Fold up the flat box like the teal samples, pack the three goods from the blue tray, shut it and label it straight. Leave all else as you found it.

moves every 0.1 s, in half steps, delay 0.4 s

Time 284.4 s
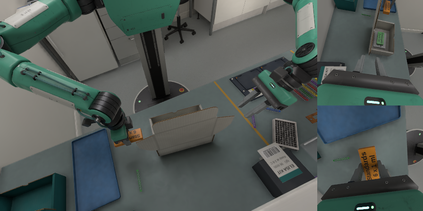C554 R454647319499600500475500597043e374559349 L551621323438577485476500597032e616576420

R610502527e600514486
R606512527e602518491 Le496504494
R590532523500502500500
R567550516
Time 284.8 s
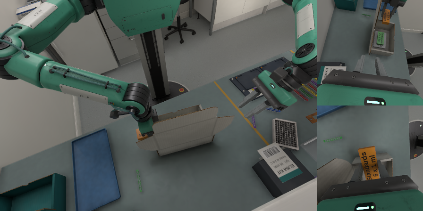C554 R477646324499600500476500597043e393560344 L551621323438577485476500597032e616577420

R532558511
R507548505
R496532500
R495520502
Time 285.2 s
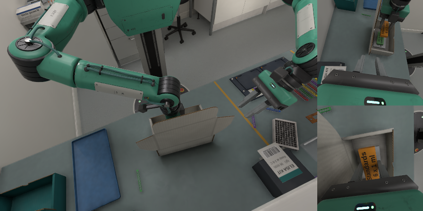C554 R498651329499600500477499597043e412565343 L552621323437577485476500597032e616577420

R497508501
R499502502500500500512
hold
hold
